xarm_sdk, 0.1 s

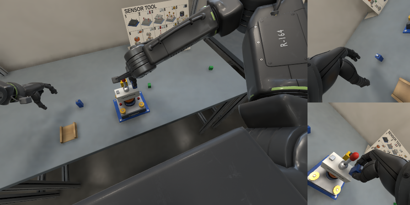R 486 -90 174, 0 0 -100, 100 -1 0, 17, tips 13 25 105, 19 54 105, 5 54 105, -9 36 47, -18 35 43. L 571 263 132, 0 -1 -100, -90 43 0, 66, tips 12 0 104, 20 -78 105, 5 -79 106, -8 -34 56, -18 -33 50. Base. Head -23 57. Camera 118 -26 583, 50 -21 -84, -39 -92 0
right.set_servo_cartesian([485.6, -89.9, 173.7, -179.8, -0.2, 89.3])
right.set_gripper_position(175)
right.move_thumb(12.6, 24.6, 104.5)
right.move_index(19.4, 53.6, 105.3)
right.move_middle(5.2, 54.0, 105.2)
right.move_ring(-8.6, 35.8, 46.7)
right.move_little(-18.3, 34.9, 42.7)
left.set_servo_cartesian([570.8, 262.6, 132.0, -179.9, -0.3, -115.2])
left.set_gripper_position(701)
left.move_thumb(12.3, 0.3, 104.3)
left.move_index(19.9, -78.3, 105.4)
left.move_middle(5.0, -79.1, 105.6)
left.move_ring(-8.3, -33.9, 55.5)
left.move_little(-18.1, -33.1, 50.3)
base.move(0.0, 0.0, 0.0)
head.move(-22.8, 57.2)

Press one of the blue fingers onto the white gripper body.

right.set_servo_cartesian([485.4, -89.9, 171.2, -179.8, -0.2, 89.3])
right.set_gripper_position(22)
right.move_thumb(14.7, 45.9, 97.0)
right.move_index(18.1, 42.0, 101.4)
right.move_middle(4.8, 44.9, 101.8)
right.move_ring(-8.7, 36.0, 46.4)
right.move_little(-18.0, 34.9, 42.7)
left.set_servo_cartesian([570.8, 262.6, 131.9, -179.9, -0.4, -115.2])
left.set_gripper_position(703)
left.move_thumb(12.4, 0.7, 104.6)
left.move_index(20.1, -78.7, 105.4)
left.move_middle(5.0, -79.6, 105.5)
left.move_ring(-8.3, -34.0, 55.0)
left.move_little(-17.9, -33.1, 50.3)
base.move(-0.1, 0.0, 0.0)
